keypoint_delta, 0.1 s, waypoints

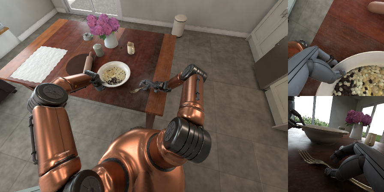R -19 780 519, -74 65 -16, -50 -37 79, 22, tips 13 22 104, 20 56 105, 5 57 105, -9 34 56. L -322 727 513, 23 63 75, 38 -76 52, 1, tips 13 -27 104, 18 -40 105, 3 -41 104, -11 -39 102. Camera 797, 0 87 49, 100 0 0

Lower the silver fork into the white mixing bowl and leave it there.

R502500500496497507505503493t500505500i500495500m500495500r500500499 L500501500498504497501497502t501489497i499504499m500501500r500501499
